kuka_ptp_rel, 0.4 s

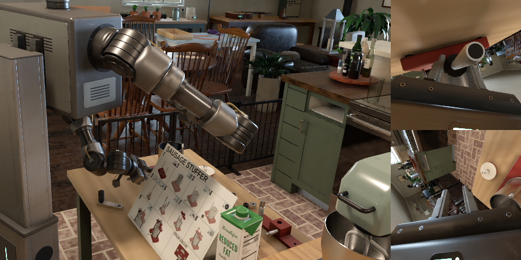R joints 43 41 -73 127 2 -85 -15, 545 -190 320, 82 0 -58, -58 0 -82, 29. L joints 34 -3 -128 67 68 -70 28, 439 -25 55, 84 -4 -53, 34 82 47, 45. Torso joints 928. Base. Camera -721 -1045 852, 77 53 -36, 59 -80 7

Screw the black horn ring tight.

R: PTP_REL {A1 0.09, A2 0.04, A3 -0.13, A4 0.00, A5 -0.07, A6 0.02, A7 0.18}
L: PTP_REL {A1 -1.06, A2 -5.78, A3 -7.61, A4 -10.56, A5 2.38, A6 -6.98, A7 -5.18}
L: GRIP(34.6)
